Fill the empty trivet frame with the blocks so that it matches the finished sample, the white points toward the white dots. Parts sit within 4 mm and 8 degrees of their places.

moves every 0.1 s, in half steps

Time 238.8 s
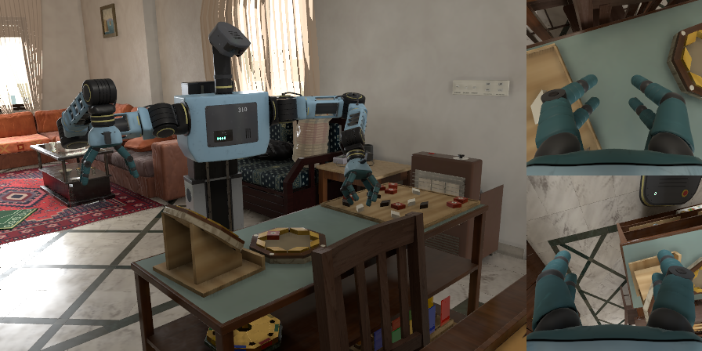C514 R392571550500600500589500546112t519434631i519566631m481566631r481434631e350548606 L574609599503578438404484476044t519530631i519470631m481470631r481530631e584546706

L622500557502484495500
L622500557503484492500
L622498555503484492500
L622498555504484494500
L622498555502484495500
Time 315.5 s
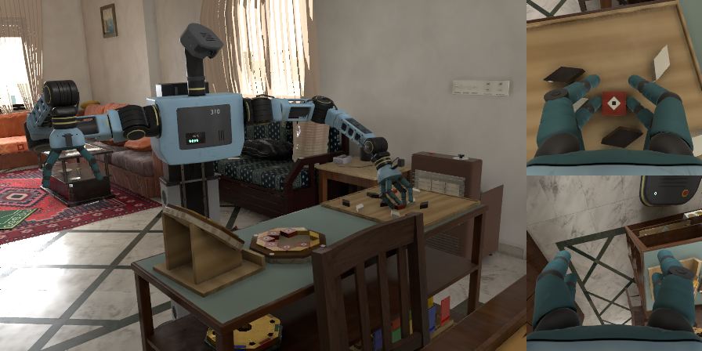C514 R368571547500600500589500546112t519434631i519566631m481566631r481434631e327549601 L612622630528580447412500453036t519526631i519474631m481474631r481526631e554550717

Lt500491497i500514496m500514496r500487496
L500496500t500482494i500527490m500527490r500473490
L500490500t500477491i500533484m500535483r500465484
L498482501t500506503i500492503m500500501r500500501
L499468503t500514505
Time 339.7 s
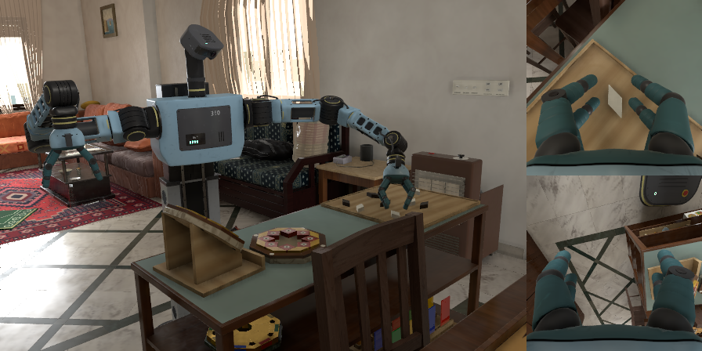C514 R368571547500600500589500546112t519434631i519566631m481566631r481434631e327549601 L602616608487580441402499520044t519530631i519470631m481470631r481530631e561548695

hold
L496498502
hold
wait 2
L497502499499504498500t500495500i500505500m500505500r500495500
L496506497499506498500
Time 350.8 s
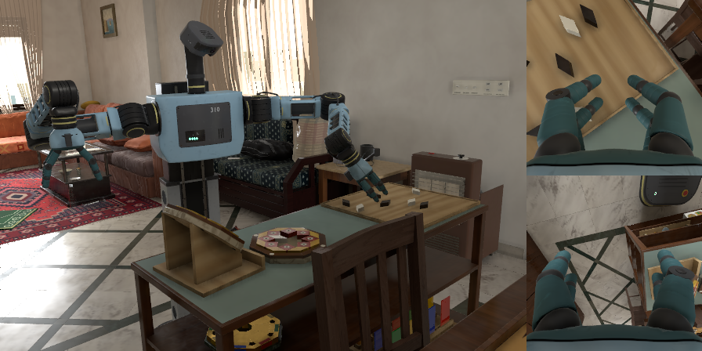C514 R368571546500600500589500546112t519434631i519566631m481566631r481434631e326548602 L588609615559581500507495400034t519525631i519475631m481475631r481525631e562544690

L608500577504466498500
L608502577504468500500
L608504577504468500500
L608506577504468500500
L603512573504468498500
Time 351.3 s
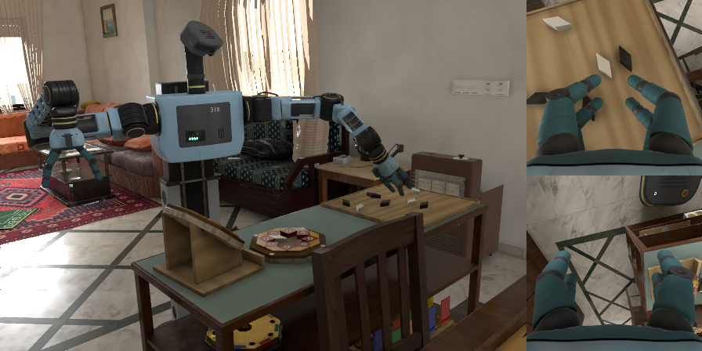C514 R368571547500600500589500546112t519434631i519566631m481566631r481434631e326548602 L614610634556581519534499406034t519525631i519475631m481475631r481525631e561545694

L594520566502470499500
L569528547502476499500e504504471
L542532529502486499500e502502472
L519522511501494497500
L504510505
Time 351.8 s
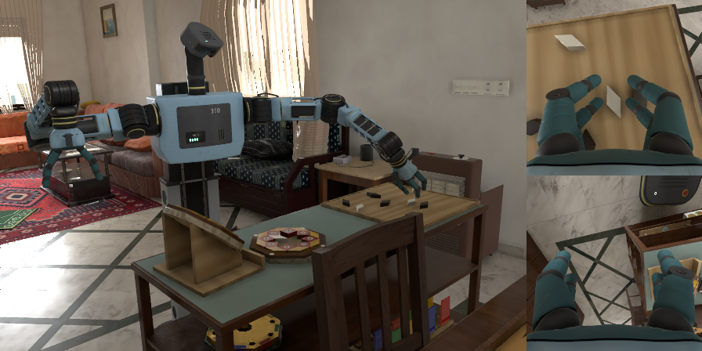C514 R368571547500600500589500546112t519434631i519566631m481566631r481434631e326548602 L628616644552580529548501413034t519525631i519475631m481475631r481525631e562546690

hold
hold
hold
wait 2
L498500501
L497500499
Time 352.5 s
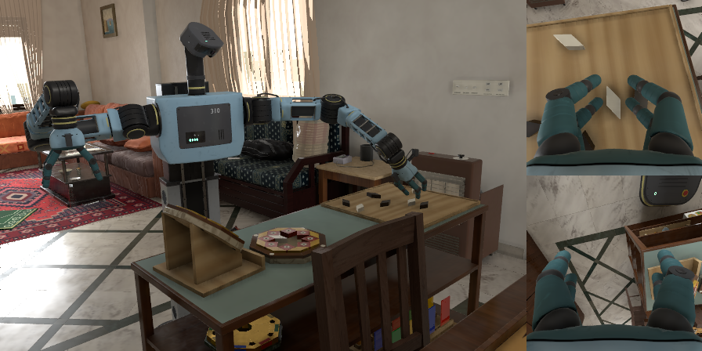C514 R368571546500600500589500546112t519434631i519566631m481566631r481434631e326548602 L628617644552580529549500413034t519525631i519475631m481475631r481525631e562546690

hold
hold
hold
L498512505
L498526505
L498530505
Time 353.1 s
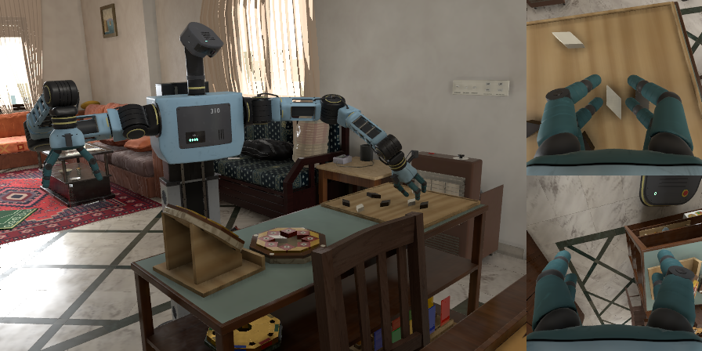C514 R368571547500600500589500546112t519434631i519566631m481566631r481434631e326548602 L628619644552580529549500413034t519525631i519475631m481475631r481525631e562547689

L499526503
L499514503
hold
hold
hold
L498500501t500496500i500506500m500504500r500495500
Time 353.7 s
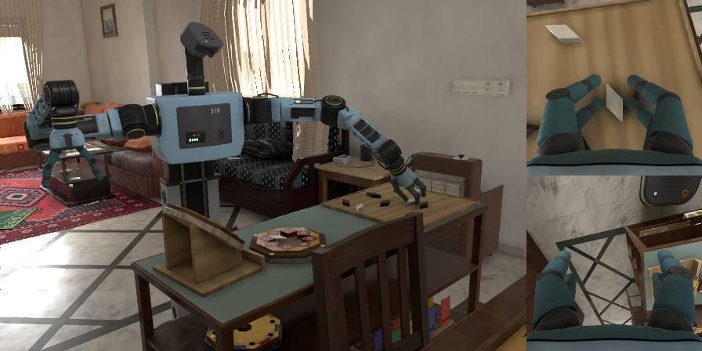C514 R368571547500600500589500546112t519434631i519566631m481566631r481434631e326548602 L628622644552580529549500413034t519525631i519475631m481475631r481525631e562548688

L498502501499500498500
Lt500496500r500495500
Lt500496500i500503500m500504500r500496500
Lt500493498i500512496m500511497r500488496
L501496502t500482493i500528487m500527489r500473488
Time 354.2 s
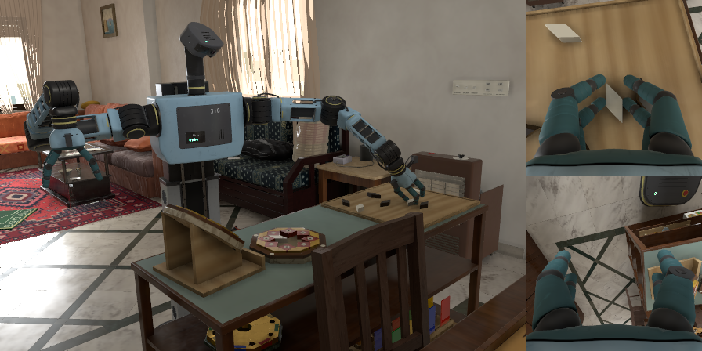C514 R368571547500600500589500546112t519434631i519566631m481566631r481434631e326548602 L628622644553580529549500413020t519518631i519482631m481481631r481519631e562548688

L501490502t500476487i500537477m500537478r500462477
L498482501t500505502i500492503m500500501r500501501
L498468501
L498460501i500483506
L499468503t500505502i500490503
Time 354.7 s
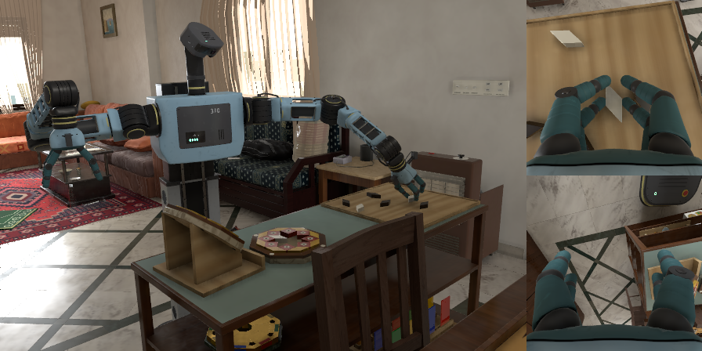C514 R368571547500600500589500546112t519434631i519566631m481566631r481434631e326548602 L628619644553580529549499413012t519516630i519488629m481480631r481519631e562547690

Lm500502500
Lt500500501i500499501
hold
Lt500499500m500503499
L497496499
